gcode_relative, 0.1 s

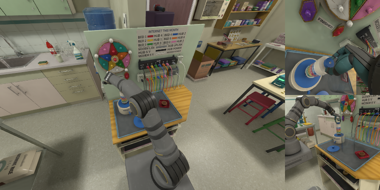R 629 105 259, 2 -1 -100, 78 -63 3, 16, tips 10 19 104, 13 59 105, 5 36 60. Base. Head -18 44. Camera 18 134 767, 68 -22 -69, -31 -95 0

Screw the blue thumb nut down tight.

G91 G1 X1.5 Y-0.4 Z-0.9 A0.1 B0.3 C7.9 S19.3
M100 (thumb) -0.1 -1.0 0.1
M100 (index) 0.0 1.4 0.1
M100 (middle) 0.1 0.0 1.1
